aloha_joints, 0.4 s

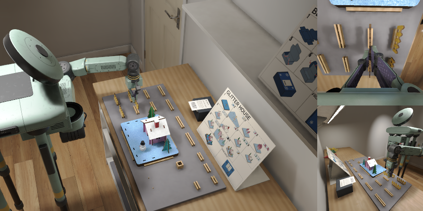R joints -89 98 80 109 79 97 69, 610 262 94, 0 0 -100, -100 0 0, 3. Torso joints 618. Base. Camera 173 -1180 1405, 28 69 -67, 93 -36 2
[-1.560, 1.709, 1.399, 1.899, 1.384, 1.689, 1.209, 0.03, 0.618, 0.000, 0.000, 0.000]

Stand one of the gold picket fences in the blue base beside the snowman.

[-1.558, 1.717, 1.388, 1.892, 1.373, 1.698, 1.211, 0.00, 0.618, 0.000, 0.000, 0.000]
